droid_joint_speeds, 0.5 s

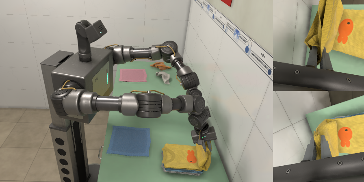R joints 101 2 -119 57 -56 8 50, 728 -83 976, 36 7 -93, -91 -18 -37, 11. L joints 103 8 -120 74 -45 2 -102, 701 58 979, 40 -21 -89, -91 -17 -37, 8. Torso joints 751. Base. Camera 593 -1007 1838, -22 82 -53, 96 27 3

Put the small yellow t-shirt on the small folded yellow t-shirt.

[-0.06, 0.27, 0.01, 0.72, 0.19, -0.65, 0.30, 0.93, -0.05, 0.03, -0.09, 0.47, 0.09, -0.61, 0.22, 0.96, 0.000, 0.000, 0.000, 0.000]
